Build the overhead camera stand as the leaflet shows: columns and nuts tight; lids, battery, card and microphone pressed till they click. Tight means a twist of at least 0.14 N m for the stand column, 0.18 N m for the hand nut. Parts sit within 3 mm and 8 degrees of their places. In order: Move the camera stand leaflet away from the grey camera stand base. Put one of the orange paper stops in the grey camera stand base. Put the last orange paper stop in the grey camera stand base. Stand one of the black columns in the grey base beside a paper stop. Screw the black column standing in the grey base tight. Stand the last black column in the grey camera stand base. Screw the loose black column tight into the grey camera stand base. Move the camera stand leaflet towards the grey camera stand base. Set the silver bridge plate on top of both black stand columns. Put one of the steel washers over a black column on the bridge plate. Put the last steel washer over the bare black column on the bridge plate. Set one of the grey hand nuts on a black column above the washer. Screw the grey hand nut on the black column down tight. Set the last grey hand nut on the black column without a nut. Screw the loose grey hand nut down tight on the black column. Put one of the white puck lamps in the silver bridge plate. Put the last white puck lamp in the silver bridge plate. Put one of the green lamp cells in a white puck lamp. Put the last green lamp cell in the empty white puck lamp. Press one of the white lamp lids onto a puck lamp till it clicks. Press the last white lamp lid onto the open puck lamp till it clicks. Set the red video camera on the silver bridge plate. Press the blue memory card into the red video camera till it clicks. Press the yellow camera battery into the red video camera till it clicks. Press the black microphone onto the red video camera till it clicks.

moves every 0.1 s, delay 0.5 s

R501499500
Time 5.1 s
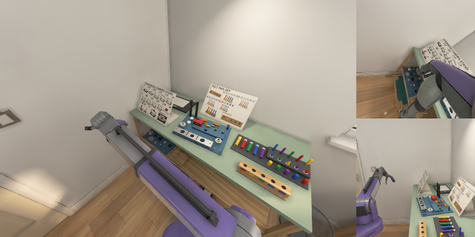C540 R411630377500600500488500599093t515490622i521603619m504605623r487605619l472601598e438585335 E492540

hold
Ri501500500r500493502l500498501
Ri502500500m501500500r500464501l501481507
Rm502500500r501442485l504457503
Rm502500500r503441464l509440481
Ri501500500r504464462l509453467
Rr503485473
Rl502495489
Rr500499494l502499495
R511497501500502500500t500504500i500497501m500496500l501499497
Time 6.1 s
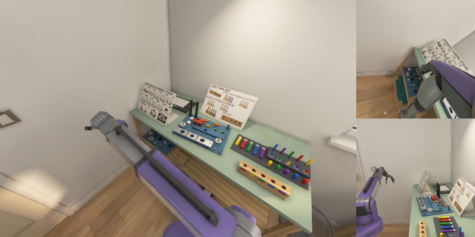C540 R411630377500600500488500599093t515490622i523603619m505605623r487568620l473580605e438585335 E492540

R525494503500505500500t500507500i500494502m500493500
R541493506500507500500t500510500i500491503m500490500l501500499
R551496508500508500500t500511500i500492502m500489500
R557498510500509500500t500511500i500491502m500489500
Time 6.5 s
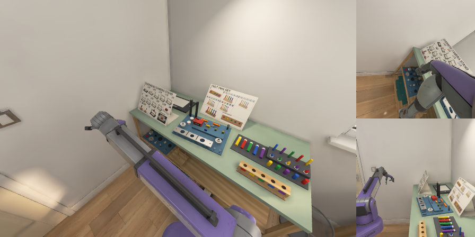C540 R411630377500600500488500599093t515490622i524603619m506605623r491532581l481533574e438585335 E492540

R559498510500510500500t500511500i500491501m500489500
R560498510500510500500t500510500i500492501m500489500
R559498509500509499500t500507500i500495500m500495500
R559498509500509499500t500504500i500496500m500496500
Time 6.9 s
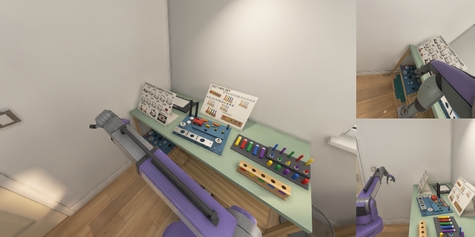C540 R420628378500600500493500600086t515497622i524597621m506598623r491532578l481532571e445584335 E492540

R560498510500510499500t500498500i500496500
R559498510500510500500t500499500i500497500
R559499510500509499500t499500500i500501500
R559499510500509499500t500506499i500497500m500496499r500499499l501500499
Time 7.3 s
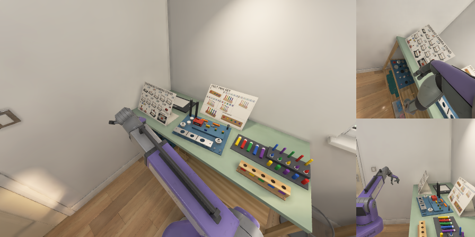C540 R443628382499600500506500600059t515511622i524586623m506584623r491532578l481532571e463584337 E492540

R559498510500510499500t500501500i500499500m501500500r500499500l501500500
R559498510500510499500t500503500m500499500l501500500
R559498510500509499500t500499500m500502500
R559499510501509499500
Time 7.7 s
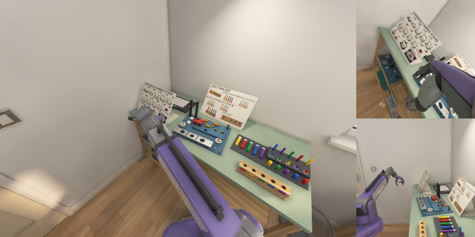C540 R467627386499600500520501598053t515513622i524581623m506580623r491532578l481532571e480584339 E492540

R559498510501510500500
R559498510500510500500
R560498510500510499500
R559499510500509499500
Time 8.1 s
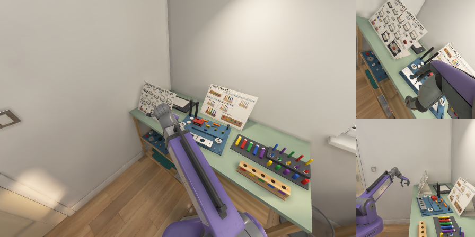C540 R491627390499600499532501595049t515516622i524580623m506579623r491531578l481532570e497585341 E492540

R558499510500509499500
R559499510500509499500
R558498510501510499500
R551500509501509499500
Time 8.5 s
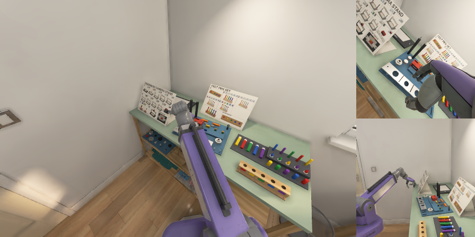C540 R509632394499600500544501590050t515515622i524580623m506580623r491531578l481532570e508590345 E492540

R539503507500507499500
R524504504500505499500
R510502501
R502500500
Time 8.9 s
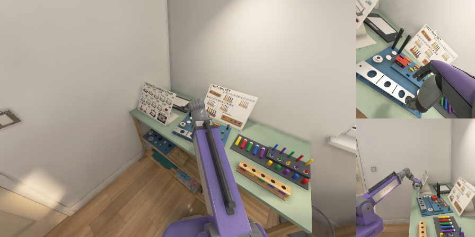C540 R533632398499600499555501583050t515515622i524580623m506580623r491531578l481532570e524590349 E492540

hold
hold
hold
hold
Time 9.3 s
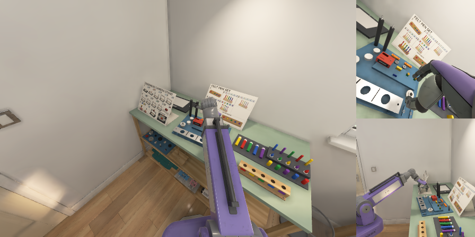C540 R550633401499600500563501577050t515515622i524580623m506580623r491531578l481532570e535591353 E492540

hold
R501498499
R501492499e500493500
R500484500e499485501
R500477500e500478501
R501472499e500473500
R501471499e500472500
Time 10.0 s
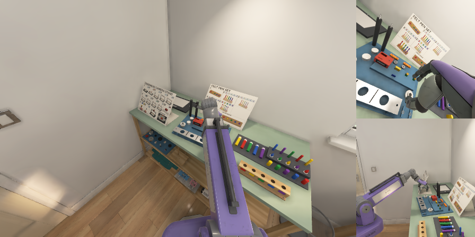C540 R550633401500600500564500577050t515515622i524580623m506580623r491531578l481532570e535591353 E492540

R500473500e500474501
R500475500e499475500
R501475499e500476500
R501475499e500476500
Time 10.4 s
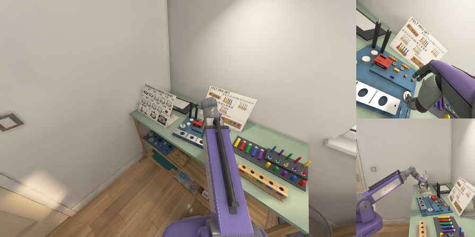C538 R555628404500600500564500577050t515515622i524580623m506580623r491531578l481532570e541587356 E492540

R501478499e500478500
R500483500e499482500
R501491500
hold
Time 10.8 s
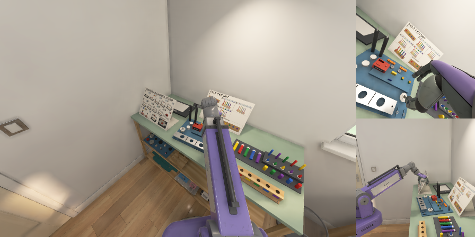C540 R552635398500600500564500577050t515515622i524580623m506580623r491531578l481532570e538594350 E492540

hold
R500498499
hold
hold
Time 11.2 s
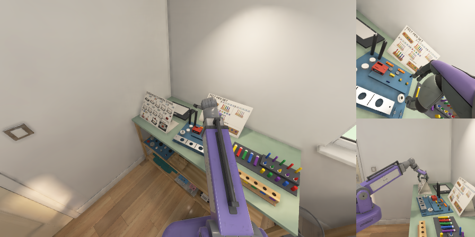C539 R554632400500600500564500577050t515515622i524580623m506580623r491531578l481532570e539590352 E492540

B501501500
B504503500
B509507500
B515512500
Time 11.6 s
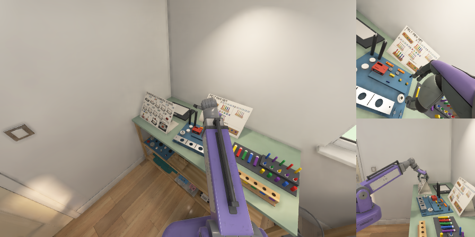C539 R554633399500600500564500577050t515515622i524580623m506580623r491531578l481532570e540590352 E492540

B521518500
B527522500
B533526500
B538530500
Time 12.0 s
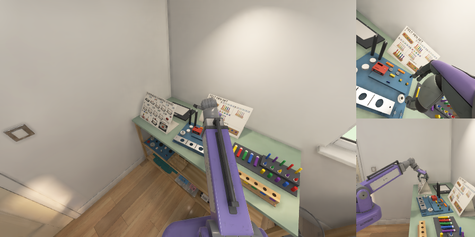C540 R553634401500600500564500577050t515515622i524580623m506580623r491531578l481532570e539592353 E492540

B542534500
B546537500
R500500500 B549540500
B552542499
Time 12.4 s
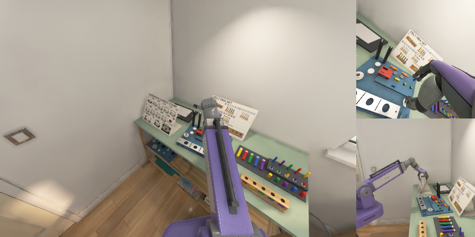C539 R553633402500600500564500577050t515515622i524580623m506580623r491531578l481532570e539591353 E492540

B554544499
B557546500
B557546500
B558547500
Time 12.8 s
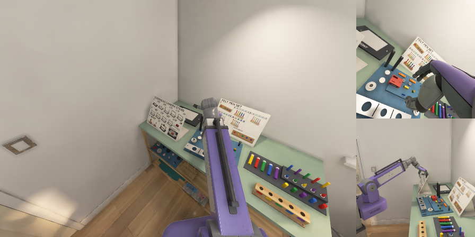C540 R551636405500600500564500577050t515515622i524580623m506580623r491531578l481532570e539594355 E492540

B557546500
B556545500
B555544500
B552542500
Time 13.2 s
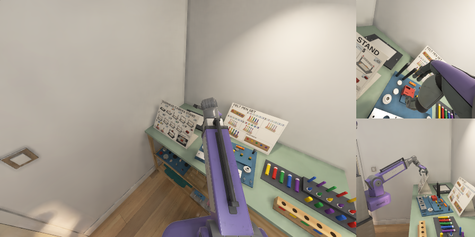C540 R550634404500600500564500577050t515515622i524580623m506580623r491531578l481532570e538592354 E492540

B549540500
B546537500
B541533500
B537530499
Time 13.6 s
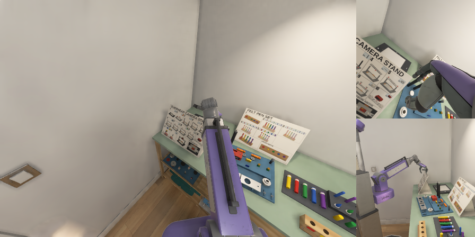C538 R554629406500600500565500576050t515515622i524580623m506580623r491531578l481532570e541587356 E492540

B532526499
B527522500
B521517500
B515512500
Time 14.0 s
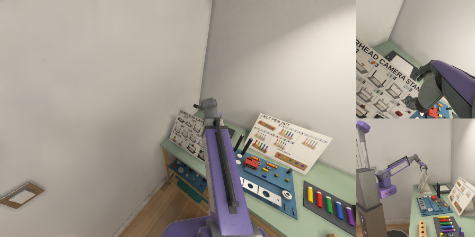C539 R550633406500600500565500576050t515515622i524580623m506580623r491531578l481532570e537591357 E492540

B509507500
hold
hold
hold
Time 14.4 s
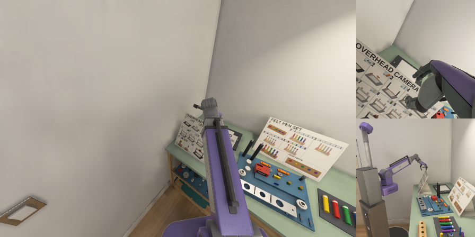C539 R552633403500600500564500577050t515515622i524580623m506580623r491531578l481532570e539591354 E492540

hold
hold
E488501
E462504
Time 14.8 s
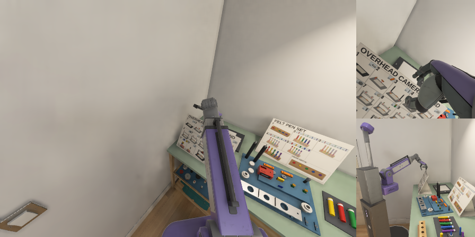C539 R555633402500600500564500577050t515515622i524580623m506580623r491531578l481532570e540590354 E492540

E429507
E399510
E382511
E383511
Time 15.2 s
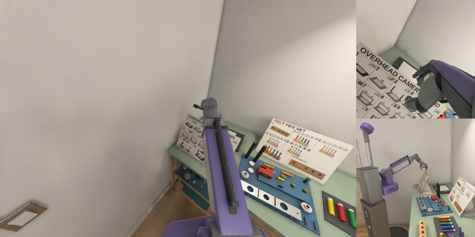C539 R555633402500600500564500577050t515515622i524580623m506580623r491531578l481532570e540590354 E492540

E404509
E438506
hold
hold
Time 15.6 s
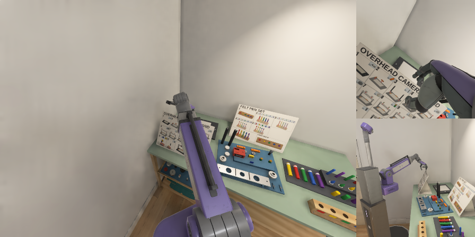C541 R508630414500600500544500590050t515515622i524580623m506580623r491531578l481532570e505588364 E475541

hold
hold
hold
hold
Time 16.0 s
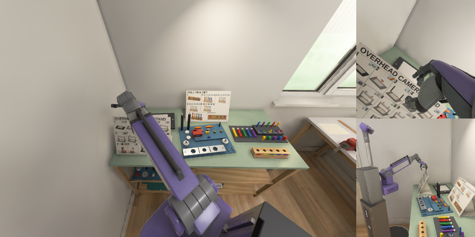C543 R434629399500600500503500600050t515515622i524580623m506580623r491531578l481532570e451587353 E453543

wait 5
R501499500
hold
hold
R501499507494500500500
R500500515487500500500
R499503522484500500500
R498507523484499500500
R498511523484499499500
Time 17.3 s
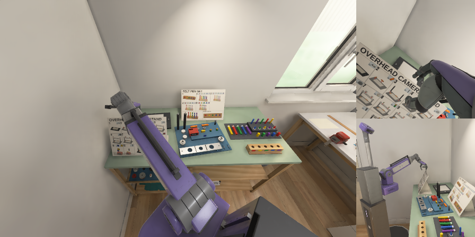C543 R426629397500600500499500600050t515515622i524580623m506580623r491531578l481532570e446587351 E451544

R498513521484500499500
R499516515484500500500
R500518508486500500500
R501512503491500500500
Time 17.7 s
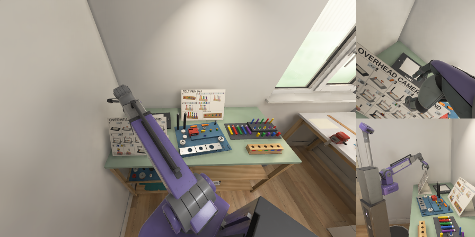C543 R426630402500599483499517599050t515515622i524580623m506580623r491531578l481532570e445584362 E451544

hold
hold
hold
hold
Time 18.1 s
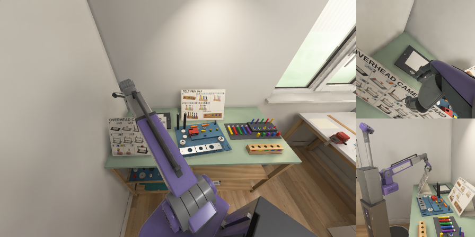C543 R425636409501592461498539592050t515515622i524580623m506580623r491531578l481532570e442585380 E451544

hold
R501501499
R501504498
R501505497
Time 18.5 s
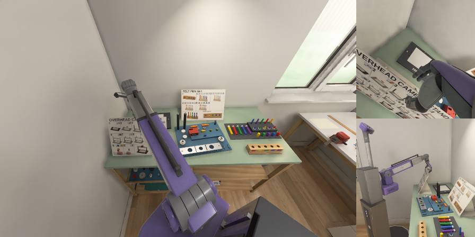C543 R425639409501590456498544590050t515515622i524580623m506580623r491531578l481532570e442587385 E451544

R501505497
R501505498
R501505498
R500505497
R501505497
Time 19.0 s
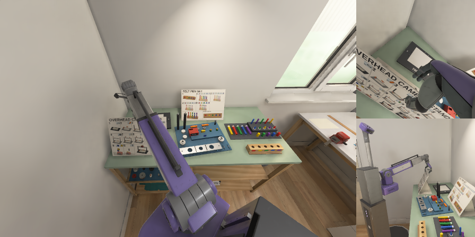C543 R425640408501590456498544590050t515515622i524580623m506580623r491531578l481532570e442588385 E451544

R501505498
R501505498
R501505497
R501505497
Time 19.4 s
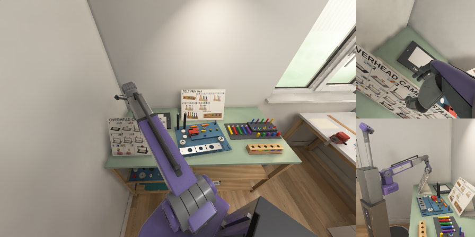C543 R425642408501590456498544590050t515515622i524580623m506580623r491531578l481532570e442590384 E451544

R501505498
R501504498
R501504498
R501505497
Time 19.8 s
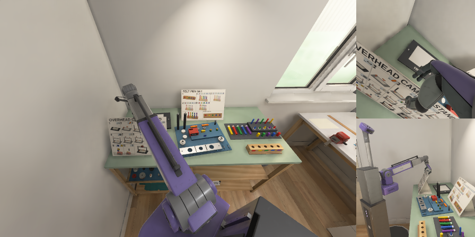C543 R425644407501590456498544590050t515515622i524580623m506580623r491531578l481532570e442592383 E451544

hold
R501501499
hold
hold
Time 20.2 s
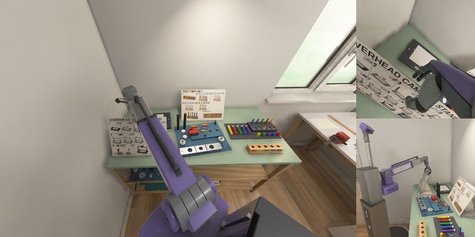C543 R425647406501590456498544590050t515515622i524580623m506580623r491531578l481532570e442594382 E451544

Rt500501500m500499500
Rt500504500i500496500m500496500
Rt500505500m500495500
Ri500496500m500496500
Ri500494500m500496500
Ri500494500m500496500
Rt500502500i500494500m500496500
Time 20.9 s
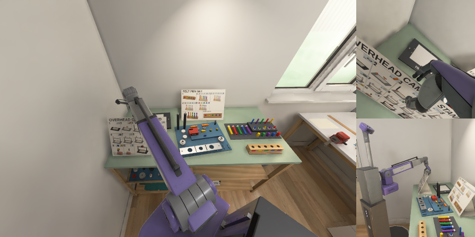C543 R425648405501590456498544590050t515515622i524580623m506580623r491531578l481532570e442595382 E451544

Rt500504500i500494500m500496500
Rt500504500i500494500m500496500
Rt500504500i500494499m500496500
Rt500504500i500493499m500496500
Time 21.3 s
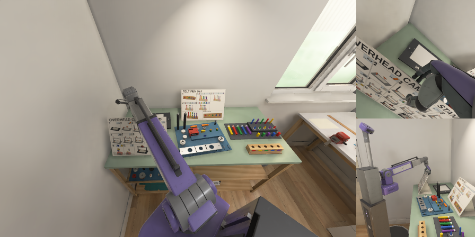C543 R425648405501590456498544590040t515520622i524575623m506574623r491531578l481532570e442595382 E451544

Rt500504500m500496500
Rt500505500i500498500m500496500
Rt500505500i500499500m500496500
Rt500505500i500498500m500496500
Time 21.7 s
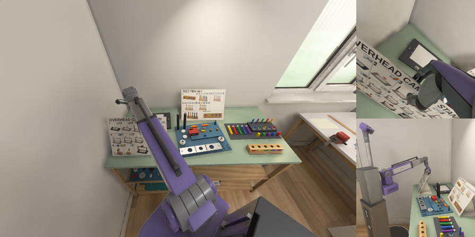C543 R425648405501590456498544590030t515523622i524567623m506569623r491531578l481532570e442595382 E451544

Rt500505500i500496499m500496500
Rt500505500i500495499m500496500
Rt500505500i500496499m500496500
Rt500505500i500497499m500496500
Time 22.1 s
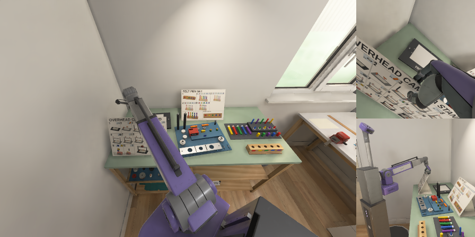C543 R425648405501590456498544590019t515528622i524560622m506564623r491531578l481532570e442595382 E451544

Rt500505500i500497499m500496500
Rt499500500m500496500
Rt500504498i499500500m500499499
Rt501515493i498495498m500495497r500500497l501500498
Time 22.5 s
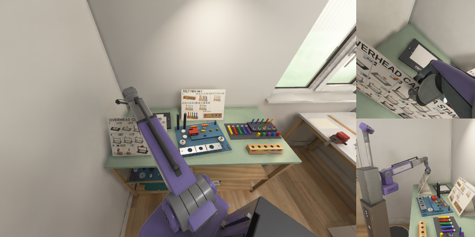C543 R425648405501590456498544590009t515534622i524556622m506559623r491531578l481532570e442595382 E451544

Rt503525488i497489496m499490494r500499496l502499496
Rt504527486i497487495m499488493r500499496
Rr500499496l502500496
Rt504526486i497487494m498488493r500499496l502500496
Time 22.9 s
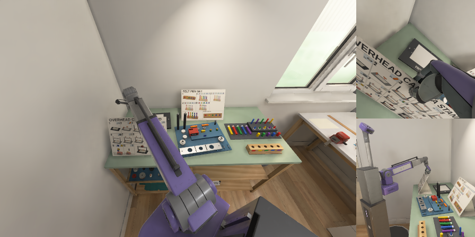C543 R425648405501590456498544590002t515537622i524553621m506554623r491531578l481532570e442595382 E451544

Rr500499496l501499496
Rr500499496l501499496
Rm497488493r500499496l501499496
Rr500499496
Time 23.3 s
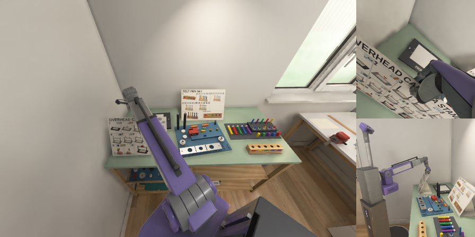C543 R425648405501590456498544590000t515540621i523552620m508553621r491530575l483531566e442595382 E451544

Rr500499496l500500498
Rl501500504
hold
Rr500500498
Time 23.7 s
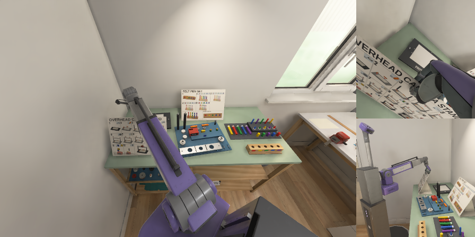C543 R425648405501590456498544590000t515540621i522553620m508553621r492529570l483530561e442595382 E451544

Rl501500504
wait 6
R501497497501500500500
R501495493
R501493488502500500500
R501491485503500500500
R501490481504500500500
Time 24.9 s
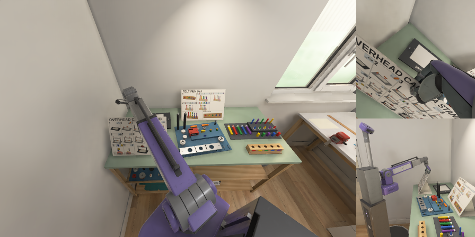C543 R425648405501590456498544590000t515540621i522553620m506553621r492528569l484529561e443595382 E451544

R501489478504500500500
R502489477504500500500
R502490478504500500500
R501492479503500500500
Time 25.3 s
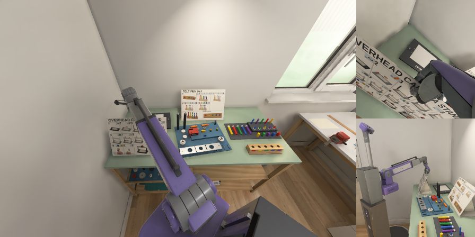C543 R425646402501591458498542591000t515540621i522553620m506553621r492528569l484529561e443594378 E451544

R501493482503500500500
R501494486
R501495489501500500500
R501490493501501500500
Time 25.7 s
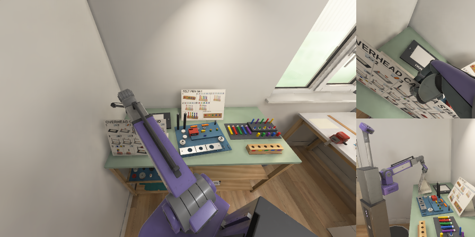C543 R426643394501593464498536593000t515540621i522553620m506553621r492528569l484529561e444592368 E451544

R501485495500503500500
R502486495499506500500
R502490494499508500500
R502493493500508500500
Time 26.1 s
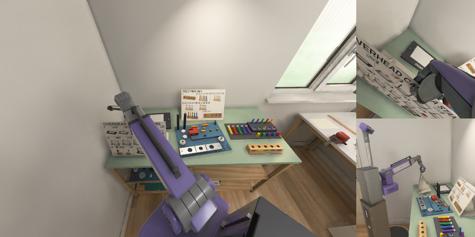C543 R426640387501595468498532595000t515540621i522553620m506553621r492528569l484529561e445591359 E451544

R501495493500508500500
R501498492500508500500
R502498493499508500500
R501498493499508500500
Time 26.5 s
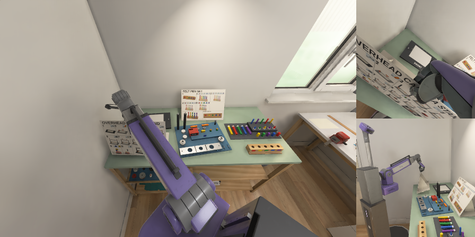C543 R426636385499595468504532595000t515540621i522553620m506553621r492528569l484529561e444587356 E451544

R501498493500508500500
R500499492500508500500
R500499493500508500500
R500499493499508500500
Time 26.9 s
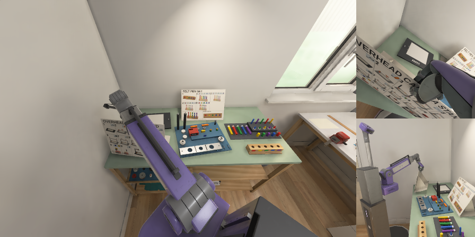C543 R426635382495595468515532594000t515540621i522553620m506552621r492528569l484529561e444586353 E451544

R500499493499508500500
R499498493500508500500
R498498493500508500500
R498499493500508500500
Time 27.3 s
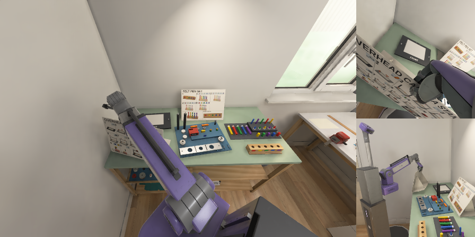C543 R426635379491595469526532591000t515540621i522553620m506552621r492528569l484529561e443586350 E451544

R498499493500508500500
R498498493499509500500
R498498493499509500500
R498499493500508500500
